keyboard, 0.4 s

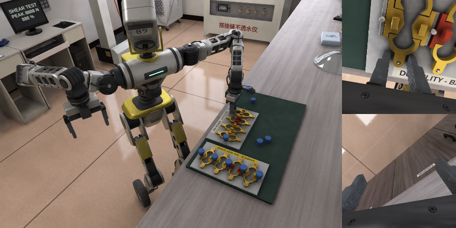R -341 584 669, 0 100 0, 87 0 49, 110. L 265 847 1046, 0 100 0, -54 0 -84, 27. Base. Camera 881, -5 63 78, 100 8 0

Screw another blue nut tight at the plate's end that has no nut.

L> r22
